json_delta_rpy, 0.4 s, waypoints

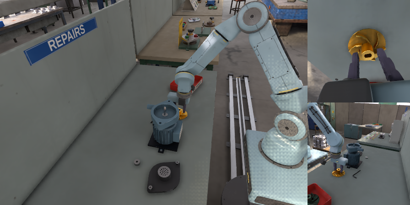R 493 -107 32, 0 2 -100, 100 -7 0, 38. Camera 388 629 648, 26 -75 -61, -96 -29 -6

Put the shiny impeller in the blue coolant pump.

{"arm": {"position": {"x": 4.4, "y": -0.7, "z": -2.0}, "rotation": {"roll": -0.5, "pitch": 0.1, "yaw": 0.8}}}
